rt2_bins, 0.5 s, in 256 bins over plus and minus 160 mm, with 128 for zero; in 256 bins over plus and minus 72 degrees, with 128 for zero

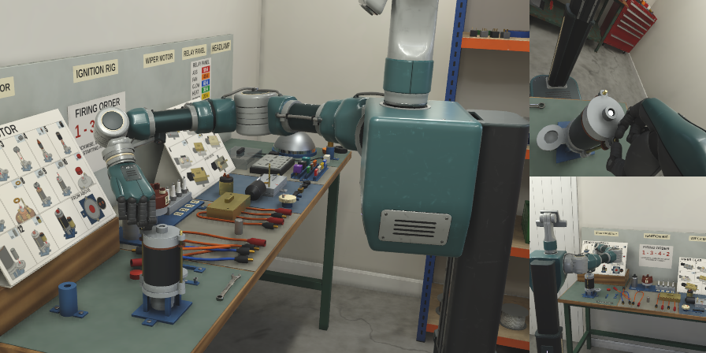R 545 -148 178, 0 0 -100, -68 73 0, 0, tips 18 34 106, 19 55 108, 6 44 72, -10 40 64, -21 40 57. Base. Camera 159 1017 656, 11 -95 -28, -99 -13 4

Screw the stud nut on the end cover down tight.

0 130 126 128 128 128 38 255 129 130 128 128 126 127 128 128 124 128 128 125 128 128 126 128 128 128
